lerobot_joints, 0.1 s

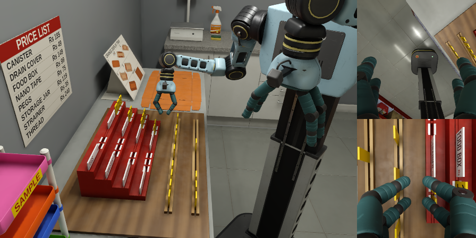R joints -32 16 52 114 58 -95 17, 251 -474 153, 30 24 -92, 64 -77 1, 17, tips 19 -16 131, 19 16 131, -19 17 131, -19 -17 131. L joints 118 24 -104 70 -65 97 -46, 538 133 492, 0 0 -100, 0 -100 0, 112, tips 19 66 131, 19 -66 131, -19 -66 131, -19 66 131. Torso joints 907. Base. Camera 1027 304 774, -64 -57 -51, -68 73 4
{"right_j1.pos": -32.4, "right_j2.pos": 16.4, "right_j3.pos": 52.1, "right_j4.pos": 113.9, "right_j5.pos": 57.5, "right_j6.pos": -94.8, "right_j7.pos": 17.0, "right_grip.pos": 15, "right_thumb_x.pos": 18.6, "right_thumb_y.pos": -16.4, "right_thumb_z.pos": 131.0, "right_index_x.pos": 18.6, "right_index_y.pos": 16.4, "right_index_z.pos": 131.2, "right_middle_x.pos": -18.6, "right_middle_y.pos": 16.5, "right_middle_z.pos": 131.0, "right_ring_x.pos": -18.6, "right_ring_y.pos": -16.6, "right_ring_z.pos": 131.0, "left_j1.pos": 118.2, "left_j2.pos": 24.4, "left_j3.pos": -103.8, "left_j4.pos": 69.9, "left_j5.pos": -65.5, "left_j6.pos": 97.5, "left_j7.pos": -46.0, "left_grip.pos": 100, "left_thumb_x.pos": 18.6, "left_thumb_y.pos": 66.1, "left_thumb_z.pos": 131.0, "left_index_x.pos": 18.6, "left_index_y.pos": -66.1, "left_index_z.pos": 131.0, "left_middle_x.pos": -18.6, "left_middle_y.pos": -66.1, "left_middle_z.pos": 131.0, "left_ring_x.pos": -18.6, "left_ring_y.pos": 66.1, "left_ring_z.pos": 131.0, "t1.pos": 906.5, "forward.pos": 0.0, "left.pos": 0.0, "turn_left.pos": 0.0}

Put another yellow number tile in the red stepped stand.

{"right_j1.pos": -38.0, "right_j2.pos": 7.5, "right_j3.pos": 49.8, "right_j4.pos": 117.2, "right_j5.pos": 55.0, "right_j6.pos": -89.2, "right_j7.pos": 12.7, "right_grip.pos": 15, "right_thumb_x.pos": 18.6, "right_thumb_y.pos": -17.0, "right_thumb_z.pos": 130.9, "right_index_x.pos": 18.6, "right_index_y.pos": 16.7, "right_index_z.pos": 131.6, "right_middle_x.pos": -18.6, "right_middle_y.pos": 17.0, "right_middle_z.pos": 131.1, "right_ring_x.pos": -18.6, "right_ring_y.pos": -16.7, "right_ring_z.pos": 131.2, "left_j1.pos": 118.2, "left_j2.pos": 24.3, "left_j3.pos": -103.8, "left_j4.pos": 69.8, "left_j5.pos": -65.5, "left_j6.pos": 97.4, "left_j7.pos": -46.0, "left_grip.pos": 100, "left_thumb_x.pos": 18.6, "left_thumb_y.pos": 66.1, "left_thumb_z.pos": 131.0, "left_index_x.pos": 18.6, "left_index_y.pos": -66.1, "left_index_z.pos": 131.1, "left_middle_x.pos": -18.6, "left_middle_y.pos": -66.1, "left_middle_z.pos": 131.0, "left_ring_x.pos": -18.6, "left_ring_y.pos": 66.1, "left_ring_z.pos": 131.0, "t1.pos": 906.5, "forward.pos": -0.2, "left.pos": 0.0, "turn_left.pos": 0.0}
